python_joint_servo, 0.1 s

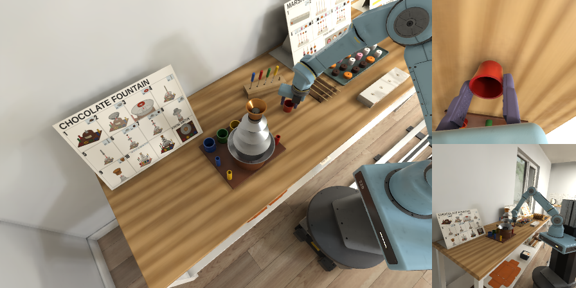R joints 55 42 2 109 -13 33 -121, 350 -399 818, -1 -1 -100, -89 46 0, 44. Torso joints 489. Camera 659 190 1555, 4 -50 -87, -100 4 -7
arm.servo_j([0.960, 0.740, 0.032, 1.895, -0.222, 0.584, -2.116])
arm.gripper.move(0.044)
torso.move(0.489)

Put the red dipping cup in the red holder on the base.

arm.servo_j([0.961, 0.732, 0.033, 1.895, -0.224, 0.592, -2.119])
arm.gripper.move(0.035)
